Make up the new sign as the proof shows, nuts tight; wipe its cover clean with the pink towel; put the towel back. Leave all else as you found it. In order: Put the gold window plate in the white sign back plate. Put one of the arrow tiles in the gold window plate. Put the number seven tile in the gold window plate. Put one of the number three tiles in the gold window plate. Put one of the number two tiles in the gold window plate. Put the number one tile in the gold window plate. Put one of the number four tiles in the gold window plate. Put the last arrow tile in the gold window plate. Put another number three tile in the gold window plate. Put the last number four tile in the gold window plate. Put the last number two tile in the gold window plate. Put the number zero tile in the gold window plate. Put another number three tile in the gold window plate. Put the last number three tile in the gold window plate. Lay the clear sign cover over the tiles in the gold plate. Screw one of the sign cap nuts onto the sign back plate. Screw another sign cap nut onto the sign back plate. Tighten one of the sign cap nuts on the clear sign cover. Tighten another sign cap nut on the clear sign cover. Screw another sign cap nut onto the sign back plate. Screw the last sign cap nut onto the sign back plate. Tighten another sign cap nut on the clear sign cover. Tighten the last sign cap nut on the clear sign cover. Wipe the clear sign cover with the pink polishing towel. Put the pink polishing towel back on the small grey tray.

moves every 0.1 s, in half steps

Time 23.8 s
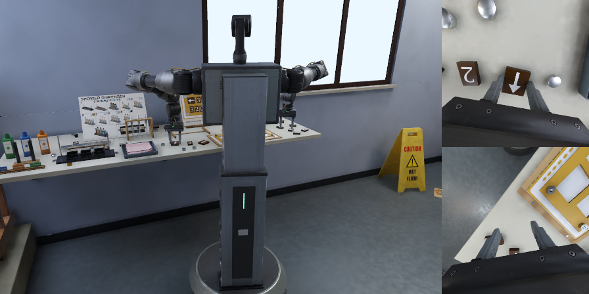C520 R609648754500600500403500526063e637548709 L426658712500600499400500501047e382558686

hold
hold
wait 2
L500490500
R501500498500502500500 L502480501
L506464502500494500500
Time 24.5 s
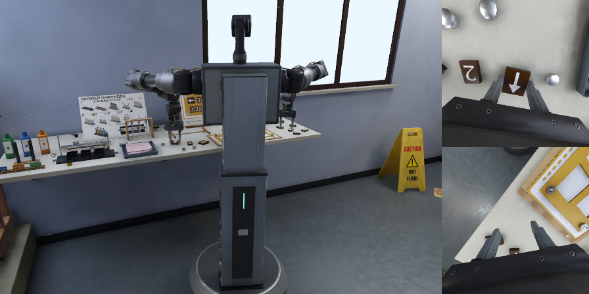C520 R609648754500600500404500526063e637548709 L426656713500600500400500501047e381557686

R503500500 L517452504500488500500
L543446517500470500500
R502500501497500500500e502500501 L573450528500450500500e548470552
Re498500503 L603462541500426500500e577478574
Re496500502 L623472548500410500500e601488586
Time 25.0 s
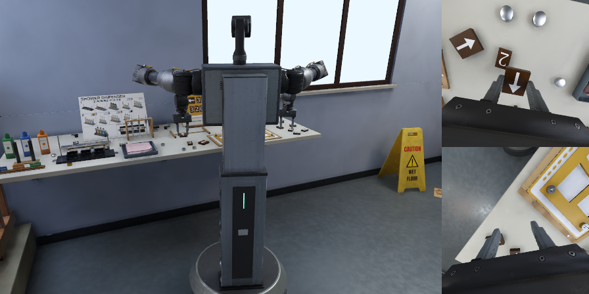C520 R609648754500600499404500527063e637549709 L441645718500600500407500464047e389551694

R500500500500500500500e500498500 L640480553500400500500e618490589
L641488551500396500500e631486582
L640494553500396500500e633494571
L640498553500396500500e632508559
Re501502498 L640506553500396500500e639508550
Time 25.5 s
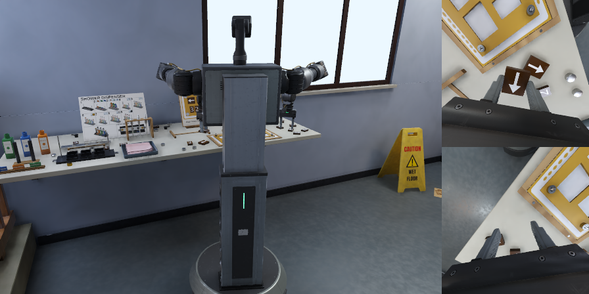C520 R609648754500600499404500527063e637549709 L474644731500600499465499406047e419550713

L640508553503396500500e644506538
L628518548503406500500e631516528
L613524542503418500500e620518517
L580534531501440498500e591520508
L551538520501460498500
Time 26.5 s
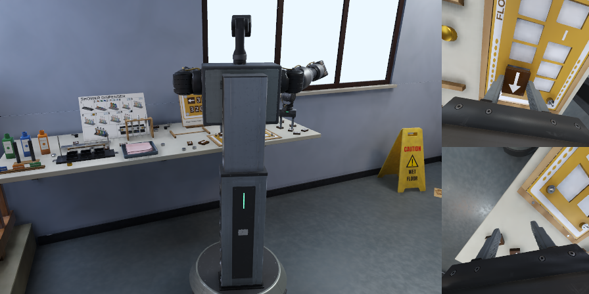C520 R609648754500600499404500527063e637549709 L502653742500600500536500407047e453557719

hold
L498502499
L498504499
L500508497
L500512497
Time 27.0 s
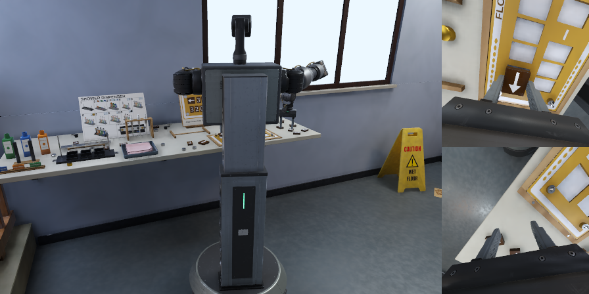C520 R609648754500600499404500527063e637549709 L502654742500600500536500407047e453557719

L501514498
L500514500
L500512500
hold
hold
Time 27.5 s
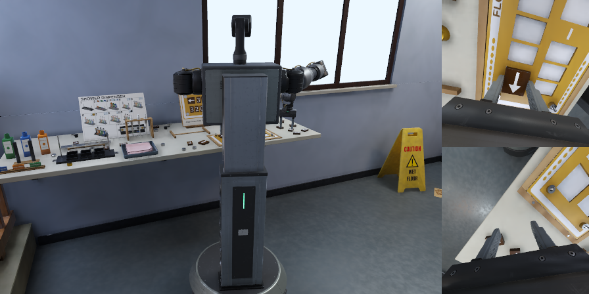C520 R609648754500600499404500527063e637549709 L502657742500600500535500407047e453559719

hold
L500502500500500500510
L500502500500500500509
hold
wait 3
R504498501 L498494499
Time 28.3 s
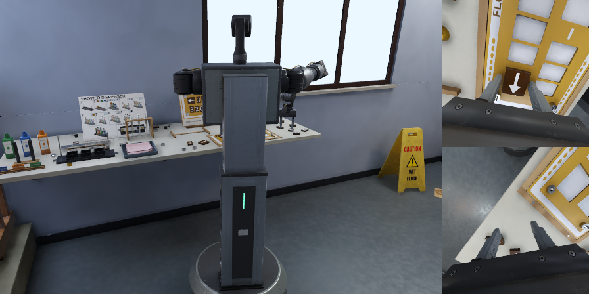C520 R609648754500600499404500527063e637549709 L502657742500600500536500407056e453560719

R513494503 L498488499
R531488509 L496476499
R553484517 L490464497500498500500
R572484522 L471456495500492500507
R578490524503500500500 L445456489499482502500
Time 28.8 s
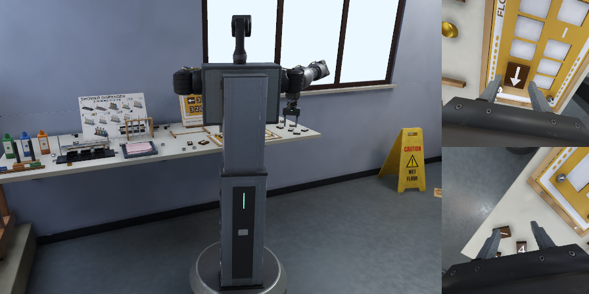C520 R618646757500600499404500527063e639548708 L500651741500600500537500407056e450556719

R569498522 L413462484499474502500
R552508516e507506495 L385470477500468500500e386476483
R531514509e498506503 L369478475500462500500e370478473
R513514506 L360482473500460500500
R503508502 L362484471500460500500
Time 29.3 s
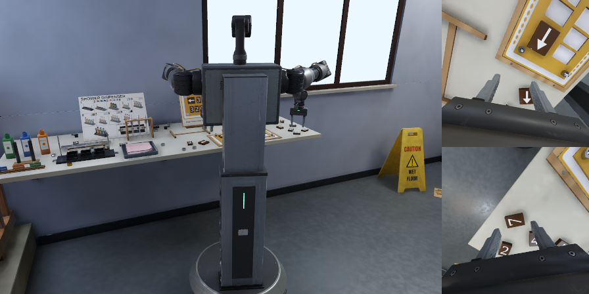C520 R629647760500600500404500527063e640549707 L474644736500600501560501420063e423550715

R501506498 L362486471499460502500
L362486471499460502500
L363486472498460499500e387488430
L362488471500460500500e392488424
L362490471500458500500e403490420
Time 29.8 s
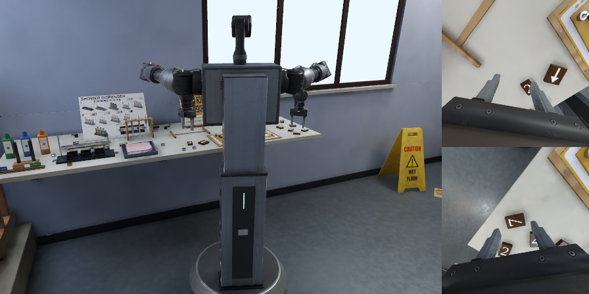C520 R629648760500600500404500527063e640549707 L442641729500600500583500444063e395548699

L362492471500458500500e411494416
L362496471500460500500
L360496473499460502500
L360498473499460502500
L360498473500458500500
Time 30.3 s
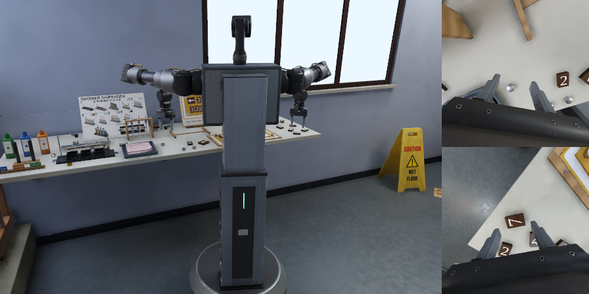C520 R629648760500600500404500527063e640549707 L409640723500600500597500475063e375548678

L360500473500458500500e447502416
L362502471500460500500e459498426
L359504472499460502500e467500435
L360506473500460503500
L362506474500460503500
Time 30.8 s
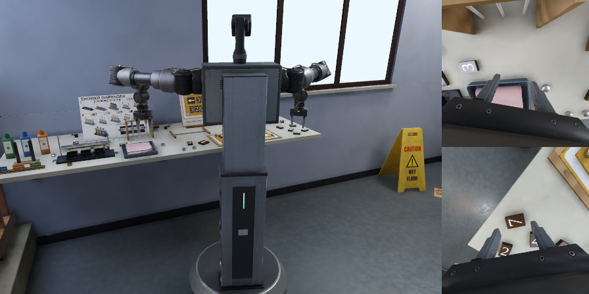C520 R629648760500600500404500527063e640549707 L376641716500600500600500508063e366549661

L368508473502460501500
L378514474500464500500
L397518479502470501500
L424522486500478503500
L455524492500486503500
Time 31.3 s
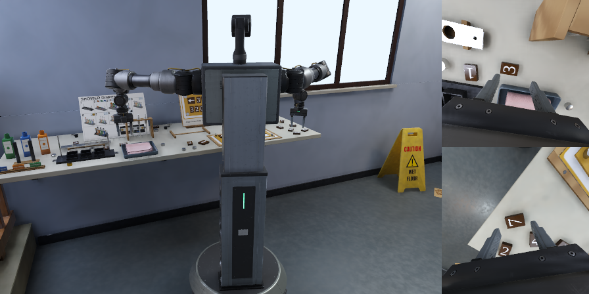C520 R629648760500600500404500527063e640549707 L349644710500600500594500535063e364552656

L480520499
L494514501
hold
hold
hold
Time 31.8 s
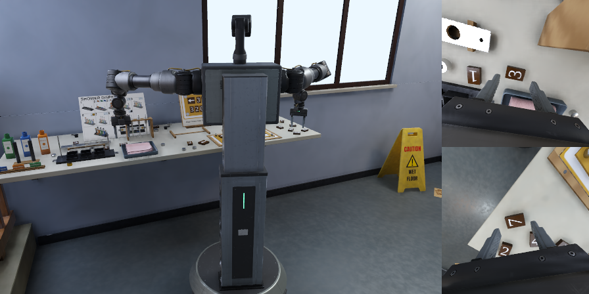C520 R629648760500600500404500527063e640549707 L346647710499600500593501537063e364554657

R500506500
R500514500e502516501
R500526500e500530503
R501534498
R501540498497502500500
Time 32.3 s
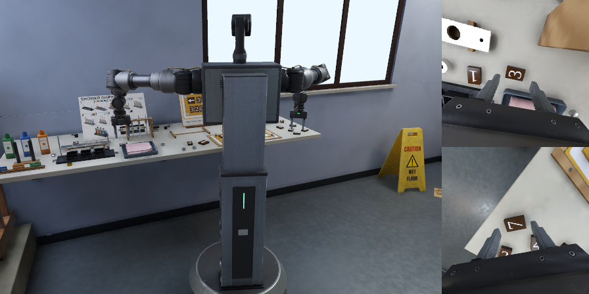C520 R629653760500600500404500527063e640553707 L346647710499600500593501537063e364553657

R500540500
R499530502
R500520500
hold
hold
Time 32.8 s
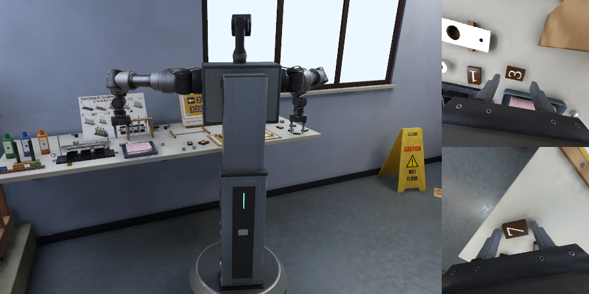C520 R629658760500600499404500527063e638558708 L346647710499600500593501537063e364553657

hold
R500500500500500500474
hold
hold
hold
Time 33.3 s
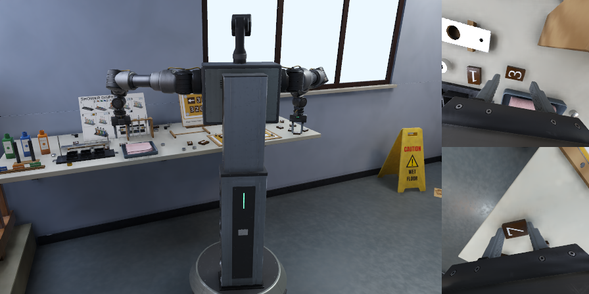C520 R629659760500600499404500527047e638558708 L346647710499600500593501537063e364553657

hold
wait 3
R500492500 L500502500
R500484500
R497468500502496501500 L501504498
R490458500500490500500 L501504498500498497500
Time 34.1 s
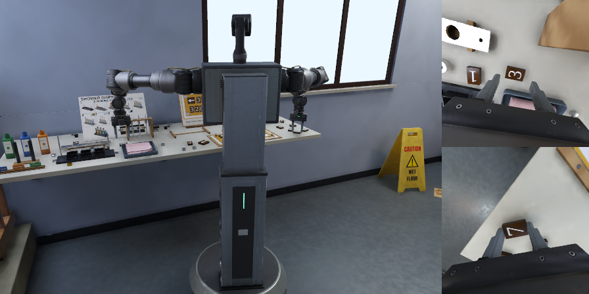C520 R629657760500600499404500527047e639556708 L346647710499600500593501537063e364553657

R475450503500474500500
R453452504500456500500
R430462508500432500500e475464518
R414472508500414500500e462464526
R403482509500402500500e445468533
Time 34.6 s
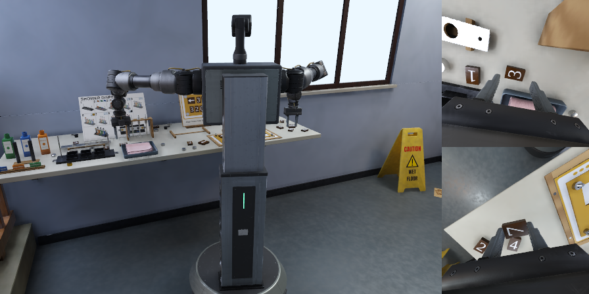C520 R617646761500600500401500485047e635548710 L347648710500600500593500538063e364554657

R397486510500398500500e443478533
R396492509500396500500e444492532
R394494510500394500500e435492533
R396498509499396502500
R396500509499394502500
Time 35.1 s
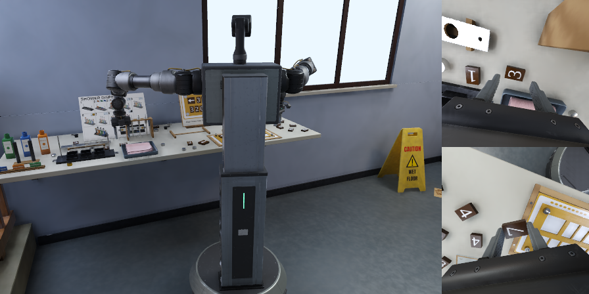C520 R593644764500600499446500416047e621544718 L347648710500600500593500538063e364554657

R396504509502394501500e423504528
R398508508502398501500
R410518507502410501500 L500500500
R425526507500424500500e437520518
R447532506500446500500e453528514
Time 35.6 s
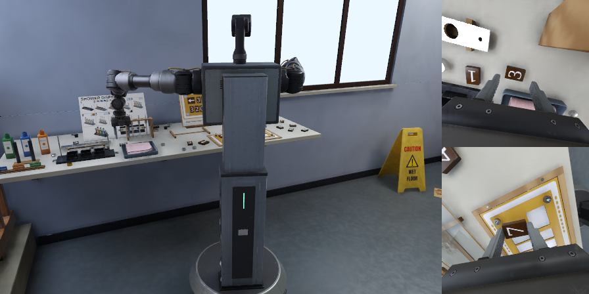C520 R570647765500600499521499402047e603546724 L346648710500600500593500538063e364554657

R469532503500468500500e471532507
R486528502502486501500e488522503
R497520500
hold
R501504498500500500500
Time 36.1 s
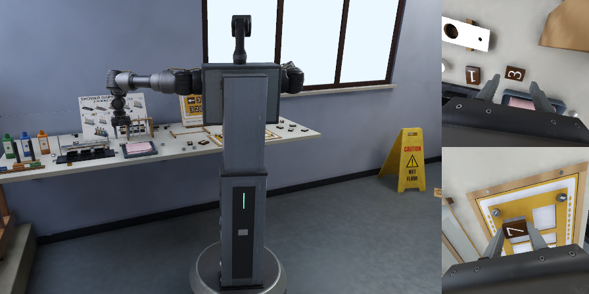C520 R566653766500600500535500406047e599551725 L346648710500600500593500538063e364554657

hold
hold
R500500500
R502502501
R503508500
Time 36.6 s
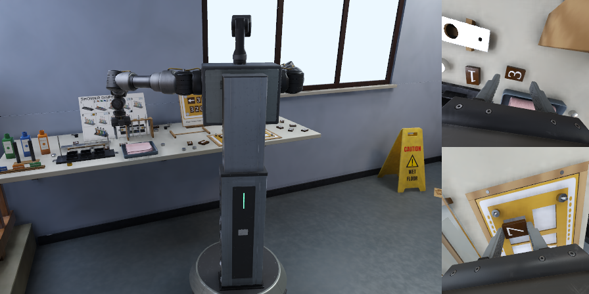C520 R566653766500600500535500406047e599551725 L346648710500600500593500538063e364554657

R503514500500498500500
R503516500
R502516501
R500512500
R500508500
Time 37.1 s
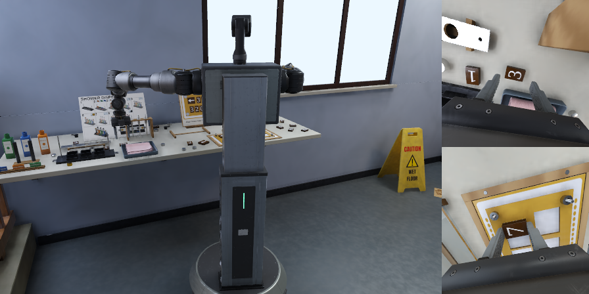C520 R566657766500600500536500407047e598554725 L346648710500600500593500538063e364554657

R501504498
hold
hold
L500506500
L500514500
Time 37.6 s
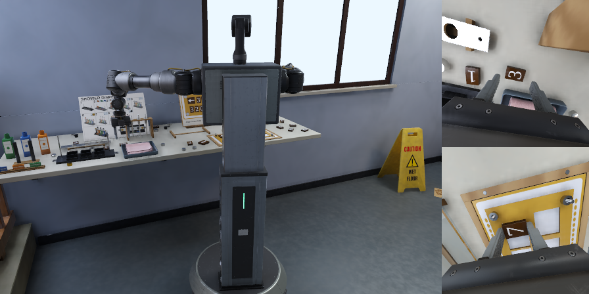C520 R566657766500600500536500407047e598554725 L346649710500600500593500538063e364554657

L500526500500502503500
L500534500
L501540498e503510512
L500538500
L500530500
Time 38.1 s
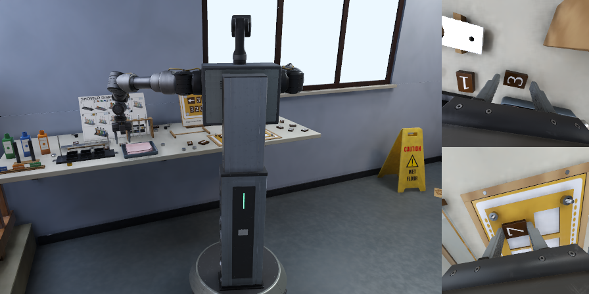C520 R566657766500600500536500407047e598554725 L346657710499600500593501537063e365557659

L500518500
L500508500
hold
hold
R500502500500500500510 L500500500500500500474
R500502500500500500509
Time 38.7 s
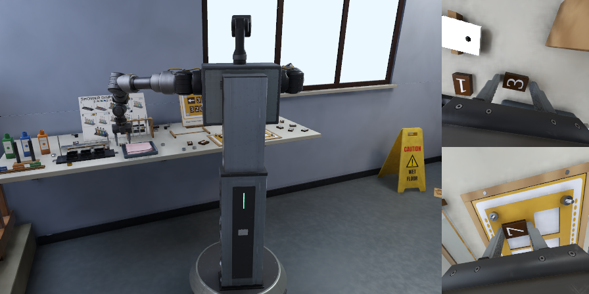C520 R566657766500600500536500407047e598554725 L346659710499600500593501537063e365558660

hold
hold
hold
R500498500
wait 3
R500494500 L501492498
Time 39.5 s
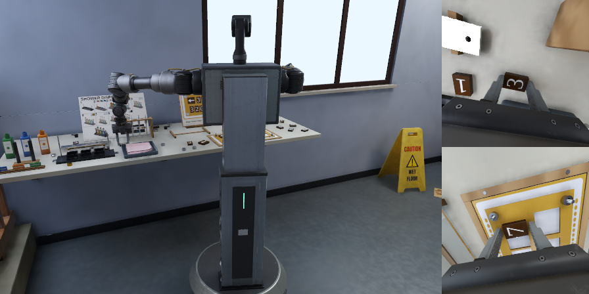C520 R566657766500600500536500407056e598554725 L346659710499600500593501537047e365558660

R500486500 L503482500
R500470500500502500500 L507464501500502500500
R501456498500504500500 L517452501500504500500
R500434500500512500500 L542448503500512500500
R501420498500518500500 L572454506500520500500
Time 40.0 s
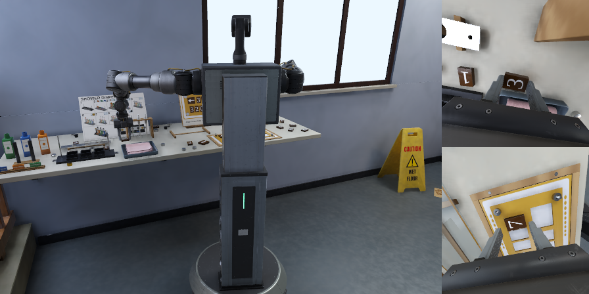C520 R566647766500600500531500405056e600549724 L351650710499600500595501533047e364554657

R500416500500522500500 L603466508498530499500
R500424500500524500500 L626476512498536499500
R500442500498520499500 L642484514498540499500e508488525
R502462501498514499500e500474497 L647486515500542500500e517484537
R502482501e500482497 L648488513498542499500
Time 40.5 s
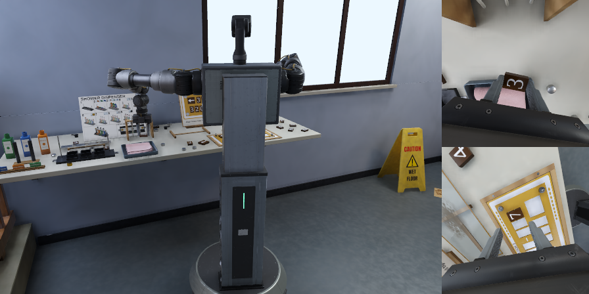C520 R566633766500600500516500401056e603540723 L382644713499600500600501503047e365551659

L649490512498542499500
R501500498500502500500 L648492513498542499500
L648494513500542497500
L650494515500542497500e558496590
L649496512498542499500e566494597
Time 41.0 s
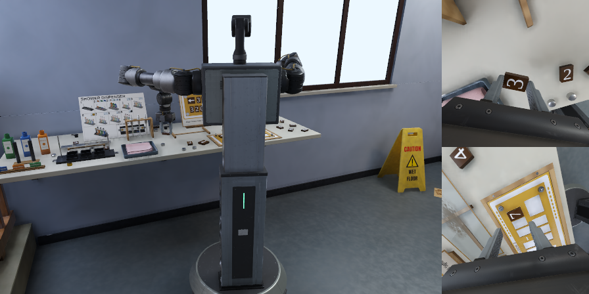C520 R566632766500600500515500401056e603538723 L416643717499600500595501469047e374550677

L648496513500542500500e581494601
L649500512500542500500e589498600
L646502512500542500500e600502596
L648502513498542499500e619482595
L646504512498542499500e628484587
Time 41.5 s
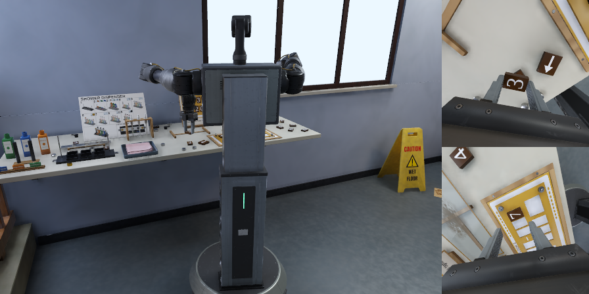C520 R566632766500600500515500401056e603538723 L451643720499600500579500439047e397549701

L645504514500540500500e628488577
L646508512501540498500e631508564
L648508513501542498500e636508555
L646512512500542500500e640508546
L645510514500542500500
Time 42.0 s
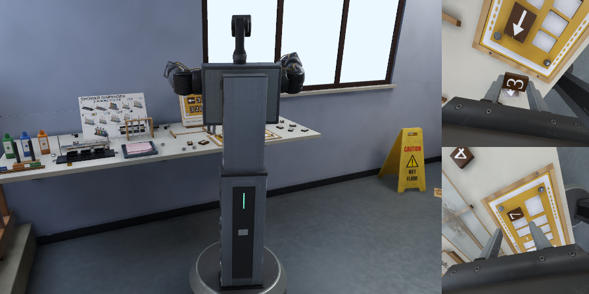C520 R566632766500600500515500401056e603538723 L486645723499600500554500416047e429549716

L632516511500538500500
L615522510501532498500
L579530507501522498500
L550534504501514498500
L522530502
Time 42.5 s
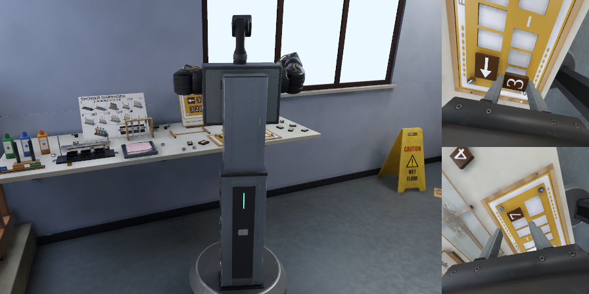C520 R567633766500600500515500401056e603538723 L507651725499600500535500406047e453554719

L507522501
L500512500500500500500
hold
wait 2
L497500500
L499502502
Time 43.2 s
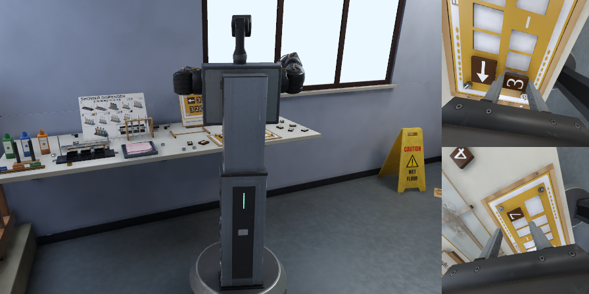C520 R566632766500600500515500401056e603538723 L508654725499600500535500406047e455556719

L499508502
L499512502
L499514502
L499512502
L500510500
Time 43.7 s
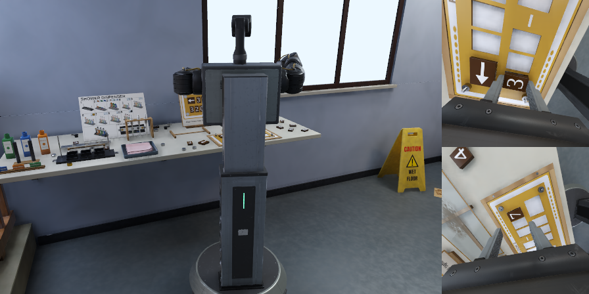C520 R566632766500600500515500401056e603538723 L507656726499600500535500406047e455558719

L500506500
L500504500
hold
hold
L500500500500500500510
hold
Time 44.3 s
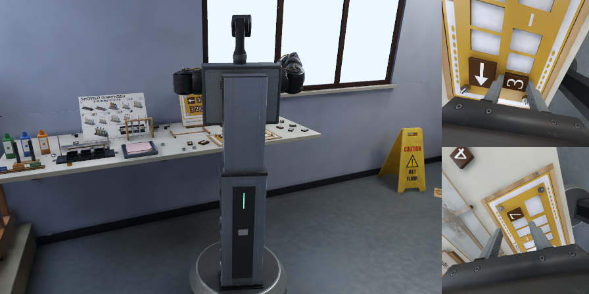C520 R566632766500600500515500401056e603538723 L507657726499600500535500406052e455559719

hold
hold
L500496500
L500488500
L494474498e492474501
L484458495500502500500
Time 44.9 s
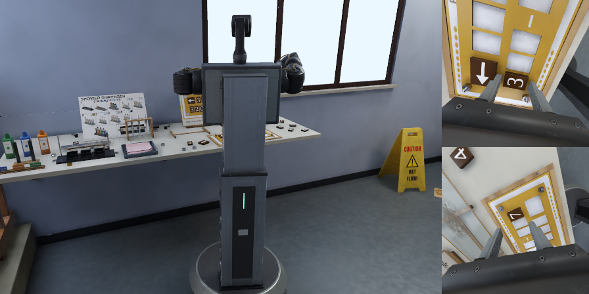C520 R566633766500600500515500401056e603538723 L507655726500600500535500406057e454557719

L459450490500504500506
L430448485498506499500
L398456477498508499500
L373466473500510500500e377464481
L357476470500510500500e366466469
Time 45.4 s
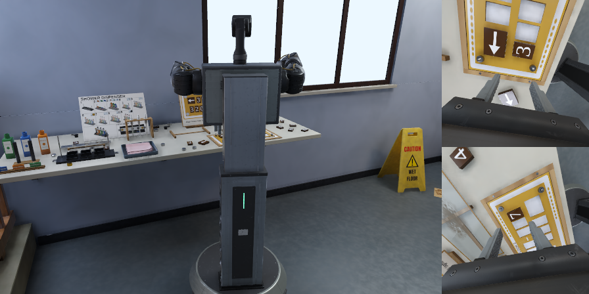C520 R566632766500600500515500401056e603538723 L489644722500600500530500405063e435548718

L351486468500512500500
L354494468497512500500
L363504470499512502500
L383512473499508502500
L409522479500506500500
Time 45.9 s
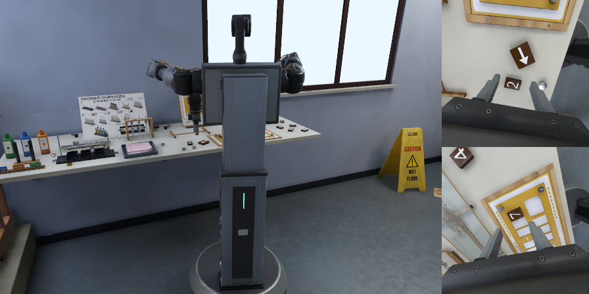C520 R566632766500600500515500401056e603538723 L456643715500600500521500402063e404545705

L444526486500504500500
L474524494
L493516499
hold
hold
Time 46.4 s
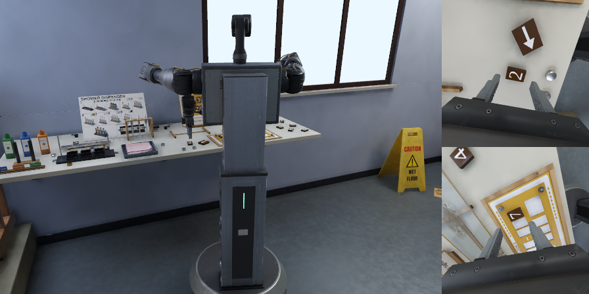C520 R566632766500600500515500401056e603538723 L449648713500600500519500402063e397549701

hold
L500504497
L500512497
L500526497e505510504
L498536499e506518505
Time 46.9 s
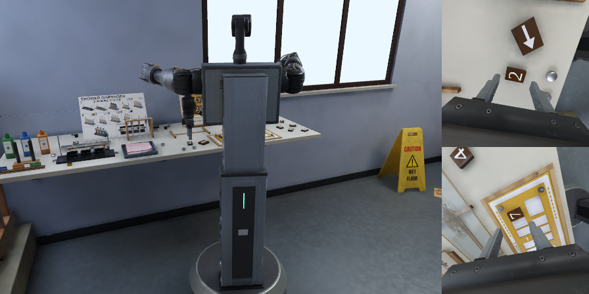C520 R566632766500600500515500401056e603538723 L449650713500600500519500402063e398550701

Re500502500 L498540499e506526505
L498538499
L500528500
L501520498
hold
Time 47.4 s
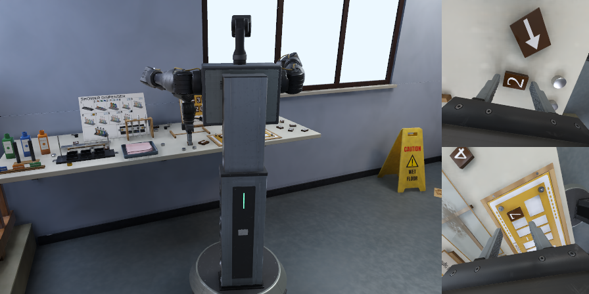C520 R566632766500600500515500401056e603538723 L449658713500600500519500402063e399555702

hold
L500500500
L500500500500500500474
hold
hold
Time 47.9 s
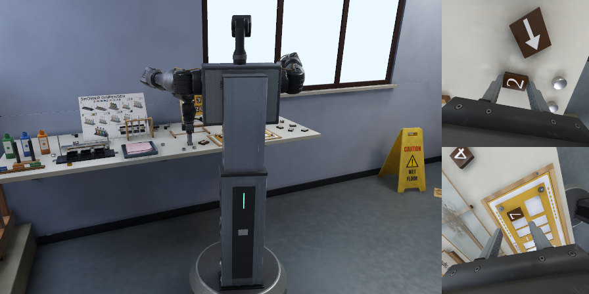C520 R566632766500600500515500401056e603538723 L449658713500600500519500402048e399556702

hold
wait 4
L500492500
L500484500
L504470501
L512458502499498502500
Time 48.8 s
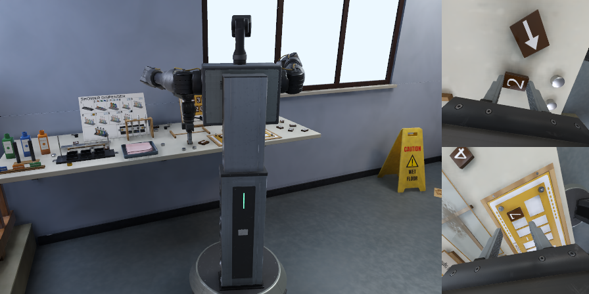C520 R566632766500600500515500401056e603538723 L449656713500600500519500402047e398554702

L531450507
L554450513500496500500
L588458522498494499500
L610470526500492500500e597480552
L627480530500492500500e620486555
